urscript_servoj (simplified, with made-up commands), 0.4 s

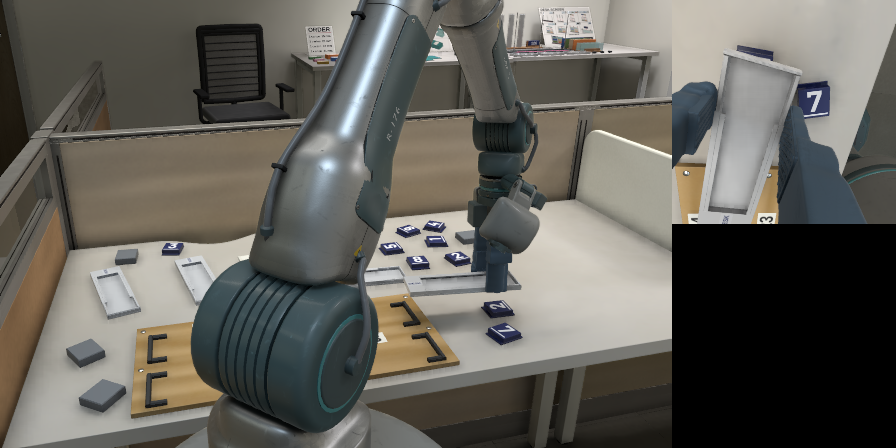R joints 58 31 105 -6 49 -125, 287 -443 73, -11 3 -99, -94 32 11, 53. Torso joints 60. Base. Camera -401 147 532, 84 -38 -38, -41 -91 0
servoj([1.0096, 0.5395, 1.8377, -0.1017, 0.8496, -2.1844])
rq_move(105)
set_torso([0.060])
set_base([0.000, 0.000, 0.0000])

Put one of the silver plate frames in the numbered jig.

servoj([0.9279, 0.3528, 2.1904, -0.1146, 0.6940, -2.1813])
rq_move(132)
set_base([0.000, 0.000, -0.0001])
